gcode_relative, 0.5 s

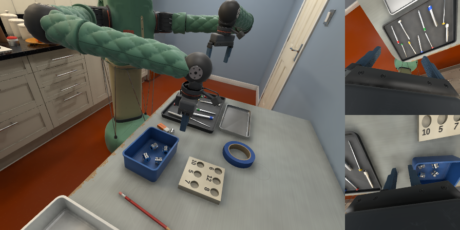R 931 -73 99, -2 -3 -100, 71 -71 1, 30. L 690 244 237, 0 0 -100, 0 -100 0, 110. Camera 1315 -370 463, -70 44 -56, 47 88 10

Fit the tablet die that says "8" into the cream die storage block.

T1 G91 G1 X-54.3 Y-3.5 Z-33.2 A1.3 B-0.8 C0.6 S36.2
T2 G91 G1 X0.1 Y-0.4 Z0.0
